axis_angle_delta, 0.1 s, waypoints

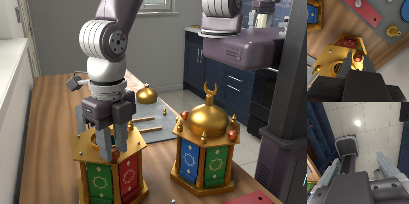R 329 -247 329, 0 0 -100, 0 -100 0, 94. L -168 599 174, 1 -1 -100, -44 90 -1, 30. Base. Camera -602 691 464, 85 -36 -39, -39 -92 0

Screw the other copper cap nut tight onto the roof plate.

right position: 0.0 0.0 0.0; rotation: 0.87 0.49 0.00 0.1
left position: 0.0 0.0 -0.2; rotation: 0.00 0.01 1.00 48.9; gripper: 3.1
base: 0.0 0.0 0.0
